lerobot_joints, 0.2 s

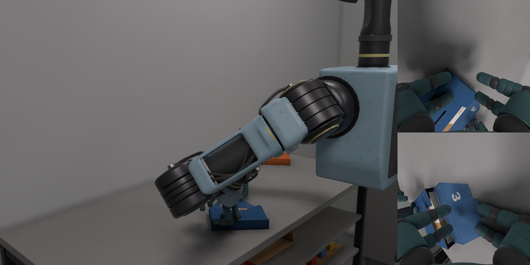R joints 61 33 -79 65 -70 67 -90, 514 -95 14, -15 61 -78, 27 -73 -62, 38, tips 19 -26 111, 19 28 112, -19 26 110, -19 -26 111. L joints 49 36 -83 118 -159 88 87, 445 89 34, 52 5 -85, 84 10 53, 36, tips 19 26 110, 19 -26 111, -19 -24 108, -19 26 111. Torso joints 703. Base. Camera -268 865 496, 68 -70 -20, -72 -70 -1
{"right_j1.pos": 60.8, "right_j2.pos": 32.7, "right_j3.pos": -79.3, "right_j4.pos": 64.6, "right_j5.pos": -69.8, "right_j6.pos": 66.6, "right_j7.pos": -90.4, "right_grip.pos": 34, "right_thumb_x.pos": 18.6, "right_thumb_y.pos": -26.2, "right_thumb_z.pos": 110.9, "right_index_x.pos": 18.6, "right_index_y.pos": 28.1, "right_index_z.pos": 112.3, "right_middle_x.pos": -18.6, "right_middle_y.pos": 25.8, "right_middle_z.pos": 110.1, "right_ring_x.pos": -18.6, "right_ring_y.pos": -25.9, "right_ring_z.pos": 110.6, "left_j1.pos": 49.3, "left_j2.pos": 35.8, "left_j3.pos": -82.6, "left_j4.pos": 117.8, "left_j5.pos": -158.6, "left_j6.pos": 87.5, "left_j7.pos": 87.4, "left_grip.pos": 33, "left_thumb_x.pos": 18.6, "left_thumb_y.pos": 26.2, "left_thumb_z.pos": 110.5, "left_index_x.pos": 18.6, "left_index_y.pos": -26.4, "left_index_z.pos": 110.7, "left_middle_x.pos": -18.6, "left_middle_y.pos": -24.0, "left_middle_z.pos": 108.1, "left_ring_x.pos": -18.6, "left_ring_y.pos": 25.9, "left_ring_z.pos": 110.5, "t1.pos": 703.3, "forward.pos": 0.0, "left.pos": 0.0, "turn_left.pos": 0.0}

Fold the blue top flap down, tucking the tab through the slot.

{"right_j1.pos": 59.7, "right_j2.pos": 32.9, "right_j3.pos": -78.2, "right_j4.pos": 64.2, "right_j5.pos": -68.0, "right_j6.pos": 66.8, "right_j7.pos": -92.6, "right_grip.pos": 33, "right_thumb_x.pos": 18.6, "right_thumb_y.pos": -26.0, "right_thumb_z.pos": 111.1, "right_index_x.pos": 18.6, "right_index_y.pos": 26.9, "right_index_z.pos": 111.1, "right_middle_x.pos": -18.6, "right_middle_y.pos": 27.2, "right_middle_z.pos": 110.7, "right_ring_x.pos": -18.6, "right_ring_y.pos": -26.4, "right_ring_z.pos": 109.9, "left_j1.pos": 48.8, "left_j2.pos": 34.9, "left_j3.pos": -83.8, "left_j4.pos": 116.2, "left_j5.pos": -160.6, "left_j6.pos": 87.3, "left_j7.pos": 88.0, "left_grip.pos": 32, "left_thumb_x.pos": 18.6, "left_thumb_y.pos": 26.1, "left_thumb_z.pos": 110.3, "left_index_x.pos": 18.6, "left_index_y.pos": -26.7, "left_index_z.pos": 110.4, "left_middle_x.pos": -18.6, "left_middle_y.pos": -52.7, "left_middle_z.pos": 116.0, "left_ring_x.pos": -18.6, "left_ring_y.pos": 26.2, "left_ring_z.pos": 110.6, "t1.pos": 702.4, "forward.pos": -0.1, "left.pos": 0.1, "turn_left.pos": 0.0}
